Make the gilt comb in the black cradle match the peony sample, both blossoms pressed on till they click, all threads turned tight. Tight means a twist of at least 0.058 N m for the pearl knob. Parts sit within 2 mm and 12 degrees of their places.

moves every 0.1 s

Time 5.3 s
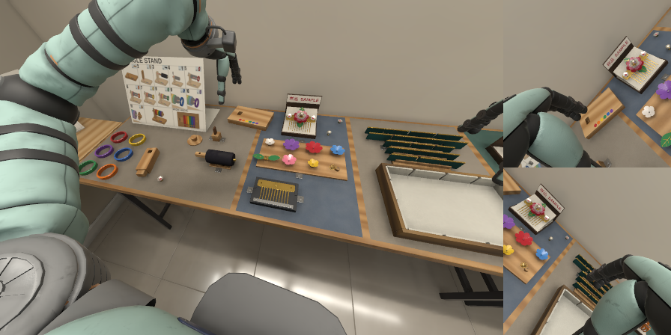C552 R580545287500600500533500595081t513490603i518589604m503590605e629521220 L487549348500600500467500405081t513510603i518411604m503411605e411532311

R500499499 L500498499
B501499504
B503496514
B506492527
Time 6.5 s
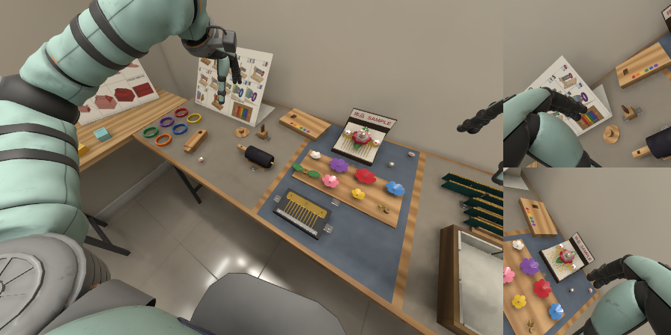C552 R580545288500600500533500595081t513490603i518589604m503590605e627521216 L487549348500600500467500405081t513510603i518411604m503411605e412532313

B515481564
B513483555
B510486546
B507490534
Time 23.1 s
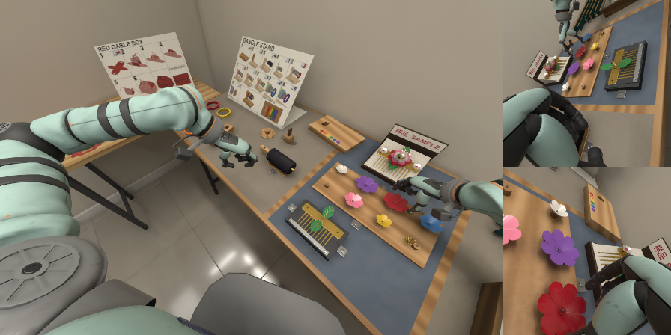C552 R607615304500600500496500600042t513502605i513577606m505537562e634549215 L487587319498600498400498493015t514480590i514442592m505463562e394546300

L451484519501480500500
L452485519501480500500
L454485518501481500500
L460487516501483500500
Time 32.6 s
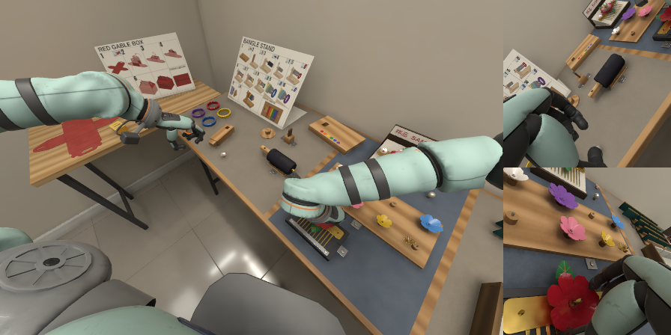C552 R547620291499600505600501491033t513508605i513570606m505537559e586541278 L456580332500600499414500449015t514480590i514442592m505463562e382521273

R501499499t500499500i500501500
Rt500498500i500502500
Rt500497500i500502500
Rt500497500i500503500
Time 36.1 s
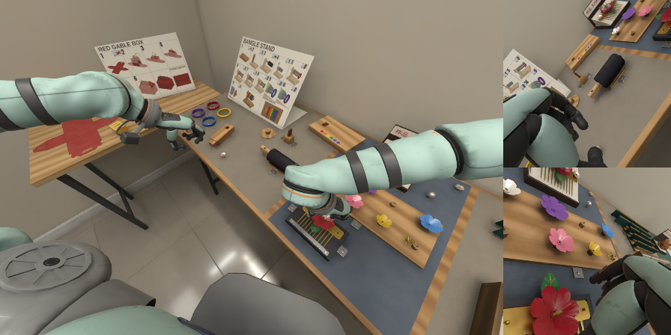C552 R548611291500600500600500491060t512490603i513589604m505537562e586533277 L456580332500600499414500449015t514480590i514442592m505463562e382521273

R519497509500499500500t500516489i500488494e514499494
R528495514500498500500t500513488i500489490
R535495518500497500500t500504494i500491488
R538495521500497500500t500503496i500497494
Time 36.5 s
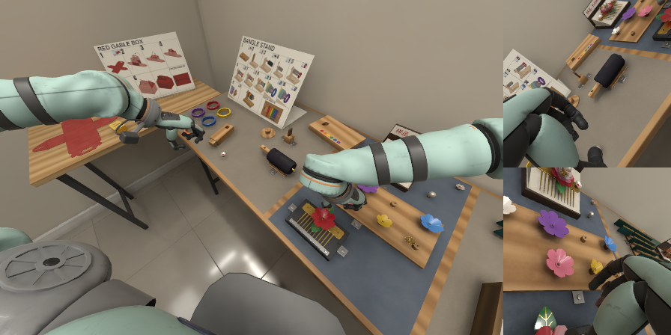C552 R560610298500600500600500494033t513508593i513572596m505537562e594530273 L456579332500600499414500449015t514480590i514442592m505463562e382521273

R538498520500498500500i500498496
R534502518500498500500t500505499i500498501
R524510512t500501499i500499498
R514516506501499500500t500504500i500495499
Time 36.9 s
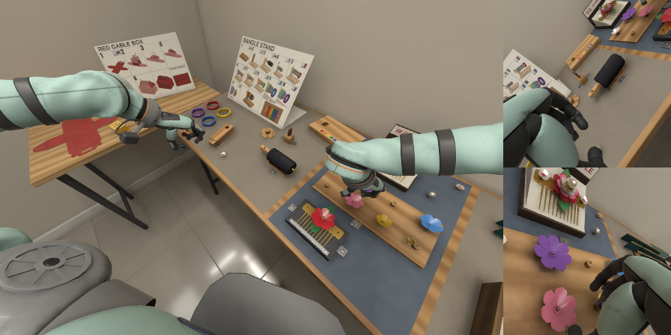C552 R574612306500600499600500497029t513511592i513569593m505537562e601530269 L455579332500600499414500449015t514480590i514442592m505463562e382521273

R506514502t501509499i502490497m500500497
R501508500t500499499i500501499m500500501
R500503499m500500501
hold
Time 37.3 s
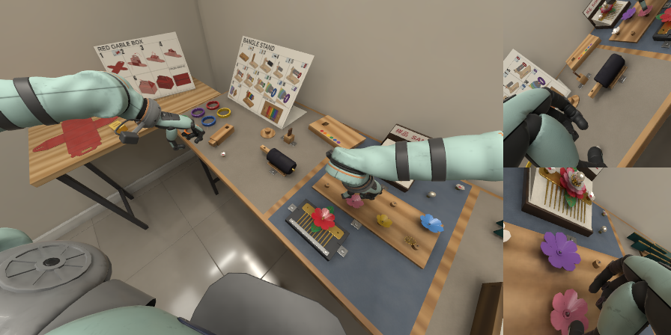C552 R575616306500600500600500497026t513513591i513566591m505537562e601533269 L455579332500600499414500449015t514480590i514442592m505463562e382521273

Rt500497500
hold
hold
R500502499
R499506499
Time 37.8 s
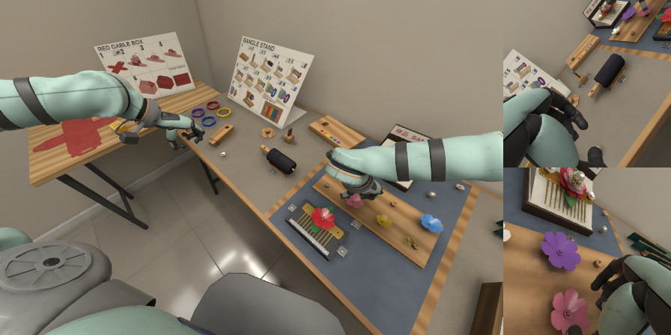C552 R575617307500600500600500497030t513510591i513569591m505537562e601534269 L455579332500600499414500449015t514480590i514442592m505463562e382521273

R500509499
R500510499
R500507499
R500504499
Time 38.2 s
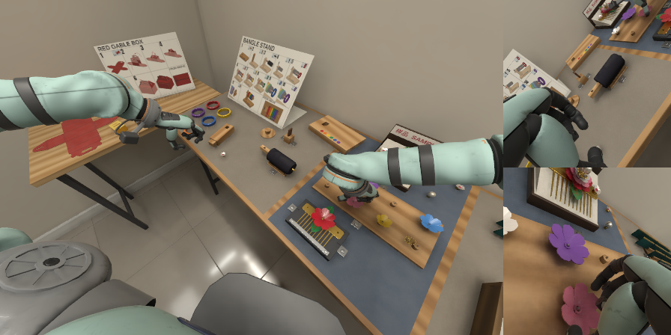C552 R575621307500600500600500497030t513510591i513569591m505537562e600537270 L455579332500600499414500449015t514480590i514442592m505463562e382521273

R501502498
R501500498
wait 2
Rt500505500i500495501
hold
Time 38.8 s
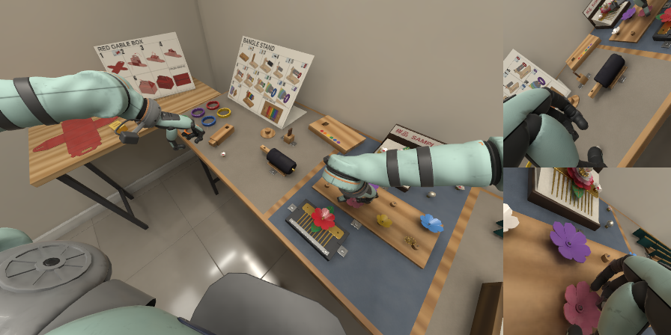C552 R575622306500600500600500497029t513511591i513568591m505537562e600537270 L455579332500600499414500449015t514480590i514442592m505463562e382521273

Ri501495500
Rt500500499i500499499
Rt500501500i500498499m500500498
Rm500500497
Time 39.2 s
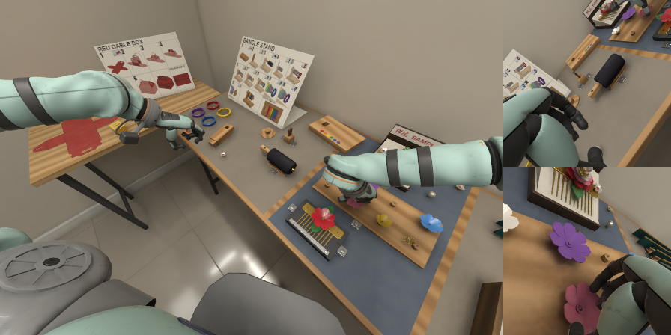C552 R575622306500600500600500497026t513513590i513565591m505537562e600537270 L456579332500600499414500449015t514480590i514442592m505463562e382521273

Rt500502500i500498500
Rm500500497
hold
Rm500500498
Rt500502500i500497500
R500497499
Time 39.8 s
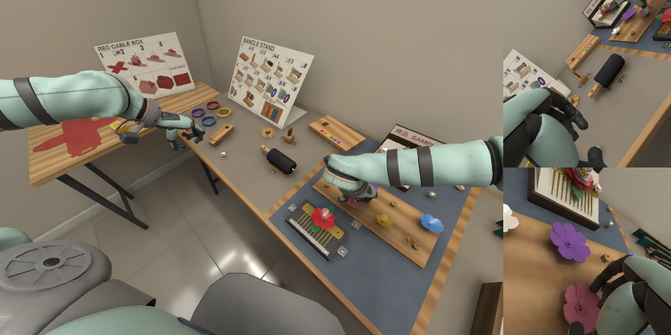C552 R575622306500600500600500497025t513513591i513565591m505537558e600537270 L456579332500600499414500449015t514480590i514442592m505463562e382521273

R500491499
R500483499
R501476499
R498473497500501500500e502487496
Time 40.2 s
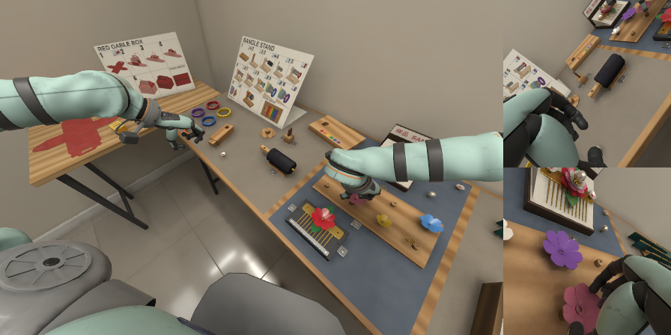C552 R575616306500600500600500497025t513513591i513564592m505537557e601533269 L455579332500600499414500449015t514480590i514442592m505463562e382521273

R491474494500502500500
R480481489500504500500
R467490482500507500500
R461497479499509500500
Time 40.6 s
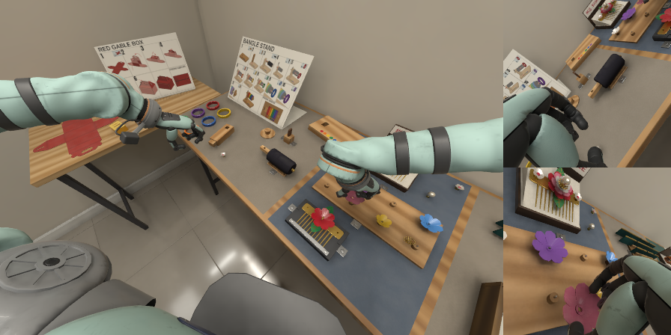C552 R566608302500600500600500491025t513513591i513564592m505537557e597529271 L455580332500600499414500449015t514480590i514442592m505463562e382521273

R460499479500509500500
R465499480500508500500
R472499483499506500500
R481501489500504500500
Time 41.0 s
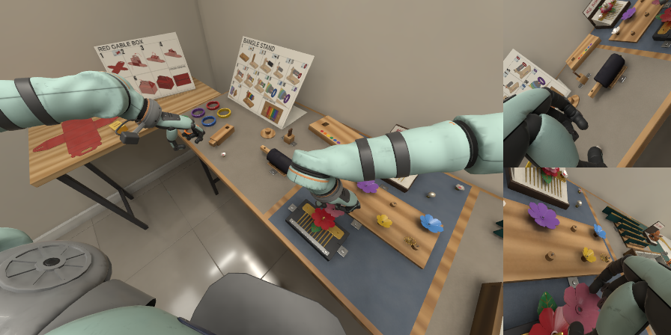C552 R551608294501600500598499480025t513513591i513564592m505537557e588532276 L456580332500600499414500449015t514480590i514442592m505463562e382521273

R491505494
R497505497500501501500
hold
hold
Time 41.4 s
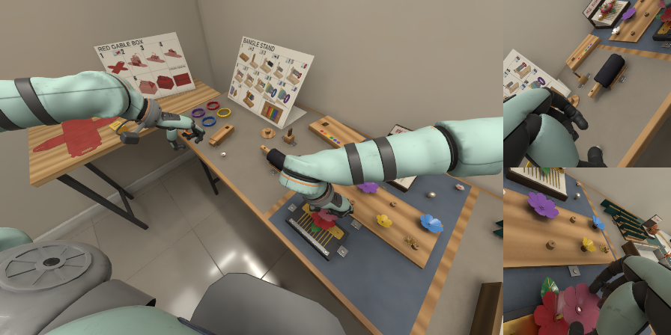C552 R548610293500600500597500477025t513513591i513564592m505537557e586534277 L456580332500600499414500449015t514480590i514442592m505463562e382521273

hold
hold
hold
R500503499501499499500
R500507499503499499500
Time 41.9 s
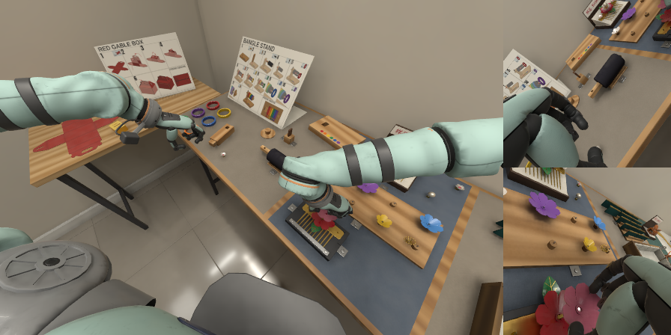C552 R548611293501600501598499478025t513513591i513564592m505537557e585535278 L456580332500600499414500449015t514480590i514442592m505463562e382521273

R501510499504499499500
R501511498504499499500
R500509498
R500506499
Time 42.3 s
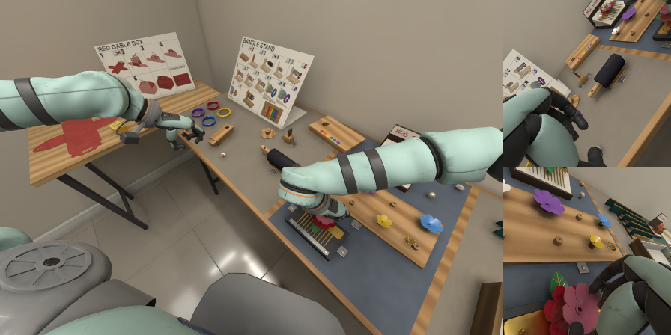C552 R548616293502600505598499479025t513513591i513564592m505537557e585538278 L456580332500600499414500449015t514480590i514442592m505463562e382521273

R501506499
R501507499
R501506499
R501505499501500500500
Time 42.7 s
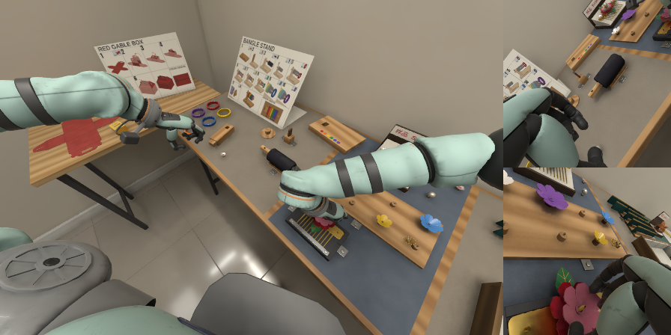C552 R548619293502600505598499479025t513513591i513564592m505537557e584540279 L456580332500600499414500449015t514480590i514442592m505463562e382521273

R500503499
hold
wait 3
Rt500500499i500500499m500500502
Rt499498500i500503500m500500504
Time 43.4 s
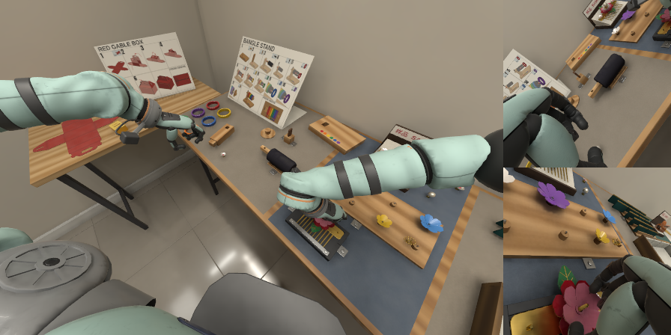C552 R548620293502600506598499479025t513513591i513564591m505537558e584541279 L456580332500600499414500449015t514480590i514442592m505463562e382521273

Rt499497500i499504500m500500505
Rt499496500i499504500
Rt501498500
Rt501499500i500501500
hold
R501496499
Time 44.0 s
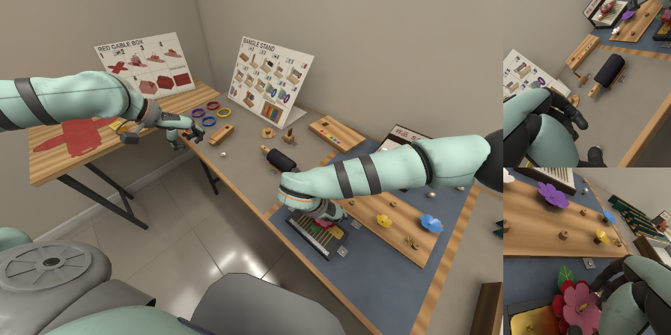C552 R548620293502600506598499479030t513510591i513569592m505537563e584541279 L456580332500600499414500449015t514480590i514442592m505463562e382521273

R501490498
R501482498e501491499
R501475499e502486498
R505474505500499500500e504482496
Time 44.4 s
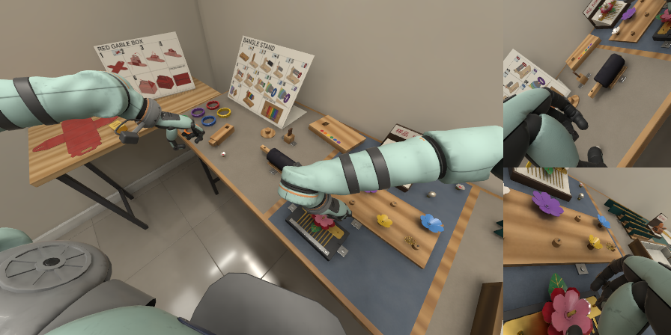C552 R548613293502600506598499479030t513510591i513569592m505537563e585536278 L456579332500600499414500449015t514480590i514442592m505463562e382521273

R511476515499497500500e504480495
R518483525498496500500e508484494
R525492534498495500500
R528497540499493500500
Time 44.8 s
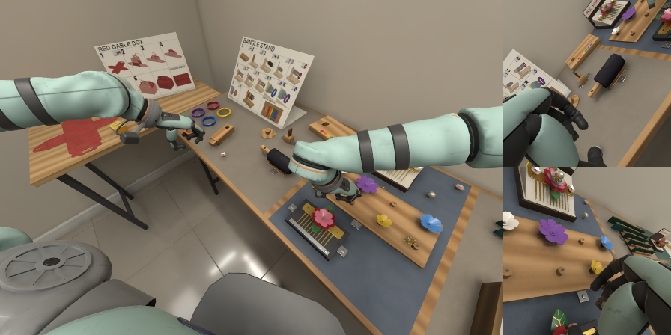C552 R555606304502600504599499485030t513510591i513569592m505537563e589530276 L456580332500600499414500449015t514480590i514442592m505463562e382521273

R529499540499493500500
R529499540499493500500
R529498540499493500500
R527501538499493500500
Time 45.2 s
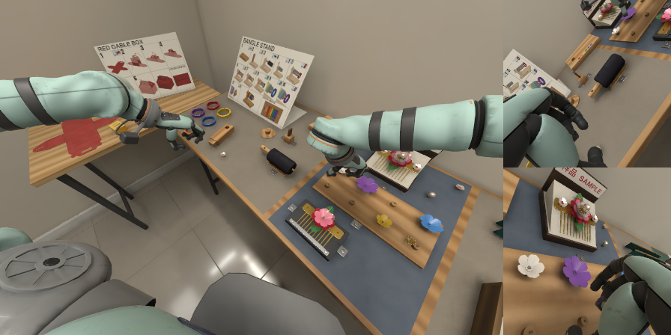C552 R567606322501600501600499495030t513510591i513569592m505537563e590529275 L456579332500600500414500449015t514480590i514442592m505463562e382521273

R525507535500494500500
R520514527500495500500
R512520516
R506520507501498500500
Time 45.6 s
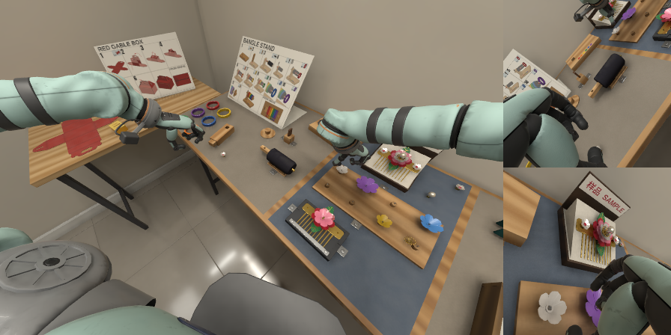C552 R576612334500600499600500502030t513510591i513569592m505537563e588535276 L456580332500600499414500449015t514480590i514442592m505463562e382521273

R502514502e501517501
R500507499e501511500
R501503498
hold
